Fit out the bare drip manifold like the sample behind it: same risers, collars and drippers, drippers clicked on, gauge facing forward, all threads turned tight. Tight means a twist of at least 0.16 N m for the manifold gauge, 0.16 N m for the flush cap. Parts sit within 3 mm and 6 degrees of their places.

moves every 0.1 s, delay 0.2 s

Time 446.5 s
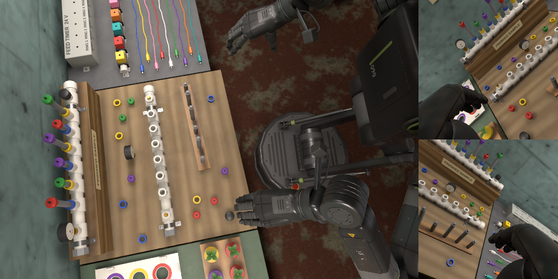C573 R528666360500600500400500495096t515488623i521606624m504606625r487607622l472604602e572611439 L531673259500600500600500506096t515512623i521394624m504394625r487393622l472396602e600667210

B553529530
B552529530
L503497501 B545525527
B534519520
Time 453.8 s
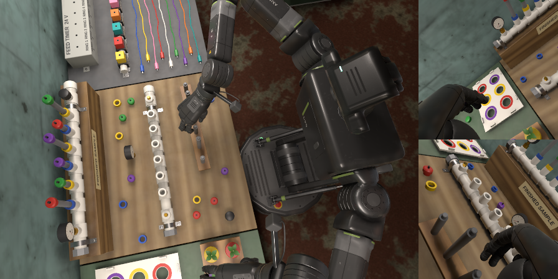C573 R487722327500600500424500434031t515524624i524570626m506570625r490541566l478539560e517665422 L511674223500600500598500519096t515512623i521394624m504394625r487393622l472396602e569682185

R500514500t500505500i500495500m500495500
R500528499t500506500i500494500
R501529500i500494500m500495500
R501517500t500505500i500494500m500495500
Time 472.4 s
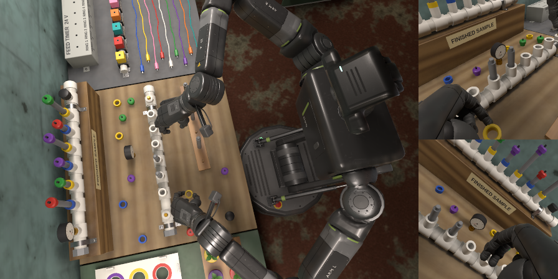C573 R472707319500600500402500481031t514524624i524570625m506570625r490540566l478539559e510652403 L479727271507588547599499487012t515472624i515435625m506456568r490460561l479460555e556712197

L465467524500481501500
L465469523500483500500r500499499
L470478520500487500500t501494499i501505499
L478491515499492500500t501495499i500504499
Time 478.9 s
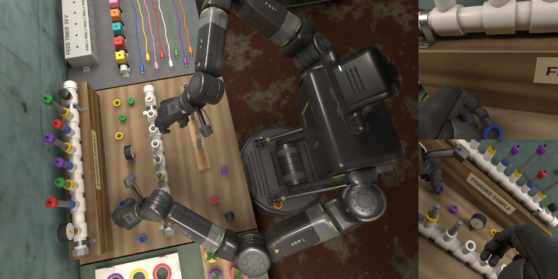C573 R472707319500600500402500481031t514524624i524570625m506570625r490540566l478539559e510652403 L426744262469588535576500565013t515474625i515435626m506456574r491460566l479461559e531713227

L508470509500510500500i501510497m500500497l501500497e500487491
L516462518501519500500m500500497r500500497e501484487
L523461526500526500500m500500497r500500497l501500498e503486486
L526464532500530500500m500500497l500500498e502489489
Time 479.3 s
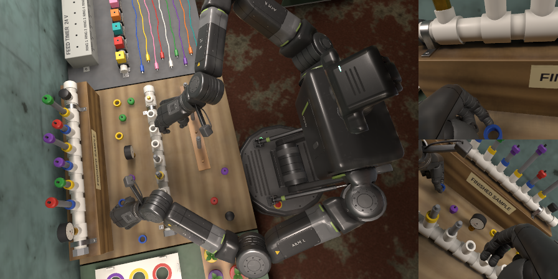C573 R472707319500600500402500481031t514524624i524570625m506570625r490540566l478539559e510652403 L426738263471588537579500561011t515473624i516436625m506456571r491460563l479461557e530711225

L527470534500531500500m500500497r499500497l500500498e500491493
L526473534501532500500
L527474535501532500500m500500497r500499497l500499498
L528474536500532500500
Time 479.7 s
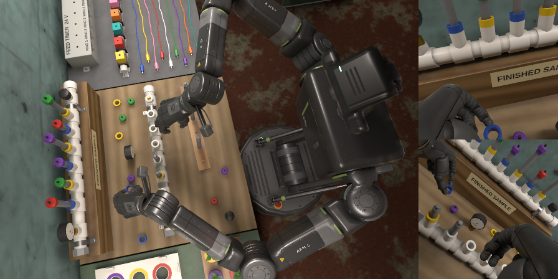C573 R472707319500600500402500481031t514524624i524570625m506570625r490540566l478539559e510652403 L436726274486589544596500529011t515473624i515436625m507456567r491460560l479461554e531706220

L529473538500530500500m500500497l500499498
L529475537500527500500
L525483533500521500500m500499498r499499499l500499499
L519494523500513500500
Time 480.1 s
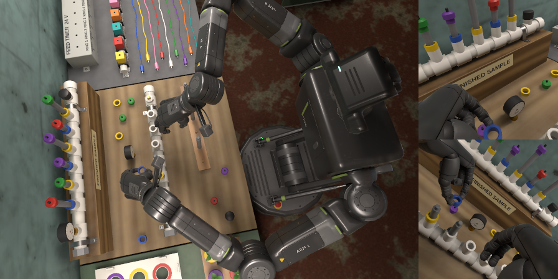C573 R472707319500600500402500481031t514524624i524570625m506570625r490540566l478539559e510652403 L447716288505588546599500488011t515472624i515436625m507456564r491460557l479460552e530703222

L512503513500506499500
Lr500498499
hold
hold
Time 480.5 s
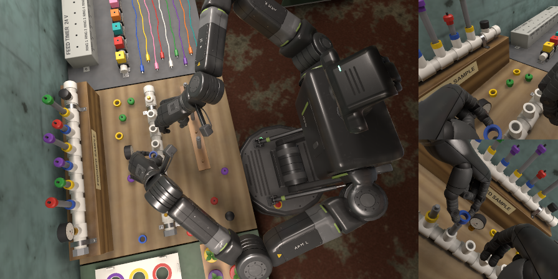C573 R472707320500600500402500481031t514524624i524570625m506570625r490540566l478539559e510652403 L455713298515588544595500468012t515472624i515436625m507455562r490459556l478459551e528703225

L500503500
L499508500
L500513500
L500516499
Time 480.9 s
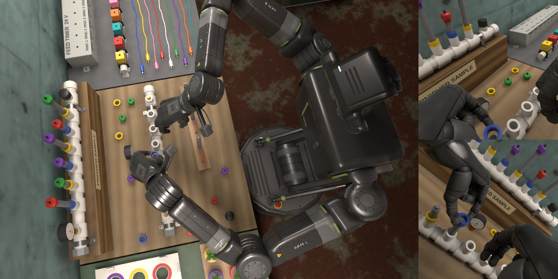C573 R472707319500600500402500481031t514524624i524570625m506570625r490540566l478539559e510652403 L455714298515588544595500468012t515472624i515436625m507455562r490457556l478459551e528703225

L501522499
L501526500
L501523500
L501515500
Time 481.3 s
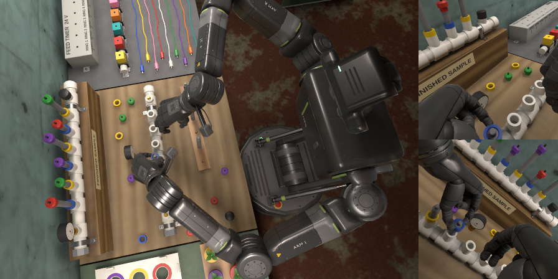C573 R472707319500600500402500481031t514524624i524570625m506570625r490540566l478539559e510652403 L455721298515588544595500468012t515472624i515436625m507455562r490457556l478459551e529707225

hold
hold
hold
hold
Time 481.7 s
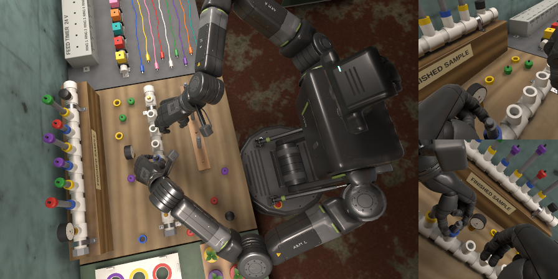C573 R472707319500600500402500481031t514524624i524570625m506570625r490540566l478539559e510652403 L455727298515588544595500468012t515472624i515436625m507455562r490457556l478459551e530711225

hold
R502499512 L501500500t501494499i501505499
R504499526 Lt501500500i500501500
R506499544e519508540 Lt500501500i500499500
R508499554e527510549 Lt500502500i500498500
R508500560e532515551 L501500500t499502500i500498500
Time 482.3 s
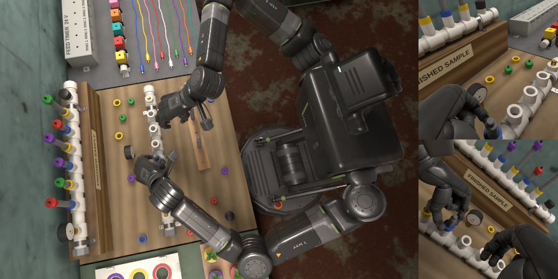C573 R473707325500600500402500481031t514524624i524570625m506570625r490540566l478539559e512653407 L455727298515588544595500468013t516474624i515435625m507455562r490457556l478459551e530711225

R508501560e535520550 Lt499503500i500497500
R508504560 Lt500505500i500494500m500501504r500501504l500500502
R508509557 L501497499t500504500i500494500m500501506l500501503
R507520550 L500487495m500500507r500502507l501502506
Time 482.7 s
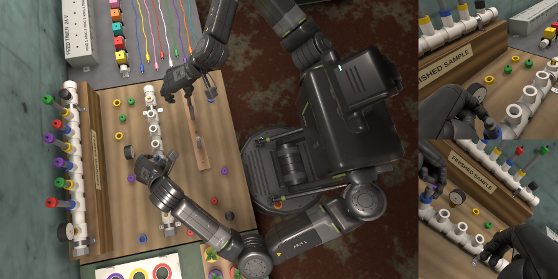C573 R475707348500600499402500481031t514524624i524570625m506570625r490540566l478539559e524659426 L455727298515588544595500468018t515476624i515432625m507455562r490457556l478459551e531711225

R506530541 L499475490i500498500m500500506
R504533526 L501465484499498500500t500502500i500497500m499500506r500499503l500500503e498479491
R503528512 L505466479498495500500t500502500r500500502l500500502
R501517502 L511473465496493501500t500502500m500500502r500500502l500500502
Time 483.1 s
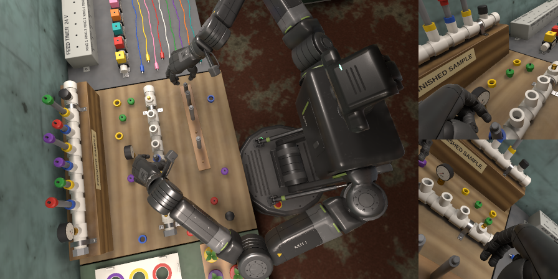C573 R478716367500600499402500481031t514524624i524570625m506570625r490540566l478539559e538670441 L454721296515588544595500468023t515479624i515427625m507456571r490459563l479461557e530709224

L516483451496491501500m500500501r500501502
L519490442495489500500
L519493440495488500500
L519493440494488500500
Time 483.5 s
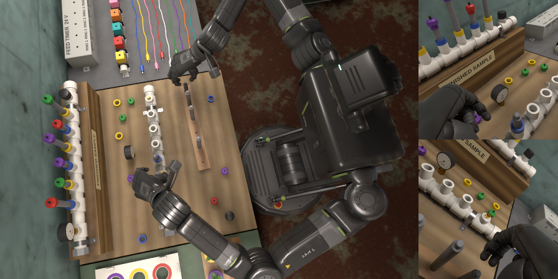C573 R478722368500600500402500481031t514524624i524570625m506570625r490540566l478539559e540675443 L458713282510591541597499478026t515481624i515424625m506456574r490459565l479460559e534703216

L519494440494487500500e531491467
L519492440493487500500
L519493440494487500500
L519493440494488500500
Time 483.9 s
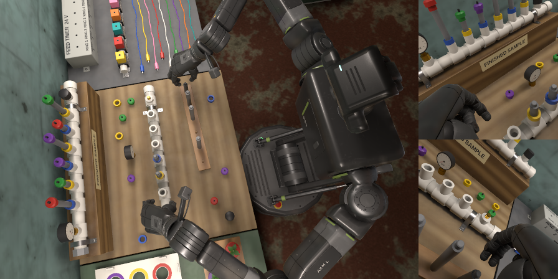C573 R478722368500600500402500481031t514524624i524570625m506570625r490540566l478539559e541675443 L465711259503593535600499495026t515481624i515424625m506456574r490459566l479460559e545701202

L519494441494488500500
L518493442495490500500
L517494444496491500500
L515495452497494500500
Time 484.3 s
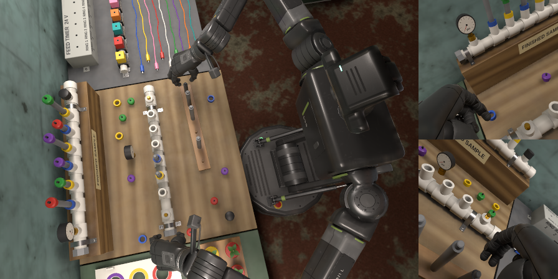C573 R478722368500600500402500481031t514524624i524570625m506570625r490540566l478539559e540675443 L471708236498596528599499511026t515481624i515424625m506456574r490459566l479460559e557698192

L512496465497496500500
L507497481
hold
L501499499500500500500
